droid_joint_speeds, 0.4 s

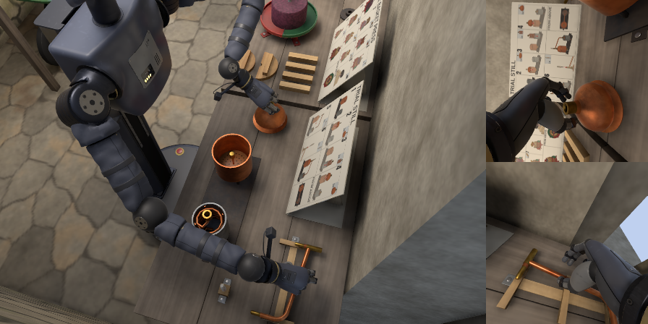R joints 38 28 -17 51 56 -44 -9, 700 -341 69, 12 30 -94, 99 -3 12, 32, tips 15 24 125, 24 70 125, 7 70 125, -10 40 66, -22 39 60. L joints 76 47 -125 130 1 -78 66, 427 200 108, 31 46 -83, -83 56 0, 41, tips 15 -19 124, 23 -74 126, 6 -75 125, -10 -41 66, -21 -40 59. Torso joints 754. Base. Camera 680 -607 1217, -21 43 -88, 94 34 -6

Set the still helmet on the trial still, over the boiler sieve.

[0.00, 0.00, 0.00, 0.00, 0.00, 0.00, 0.00, 0.67, 0.000, 0.000, 0.000, 0.000, 0.000, 0.000, 0.000, 0.000, 0.000, 0.000, 0.000, 0.000, 0.000, 0.000, 0.000, -0.01, -0.02, 0.00, -0.01, 0.00, -0.03, -0.01, 0.74, 0.000, -0.014, 0.000, 0.000, 0.017, 0.000, 0.000, 0.017, 0.000, 0.000, 0.000, 0.000, 0.000, 0.000, 0.000, 0.000, 0.000, 0.000, 0.000]
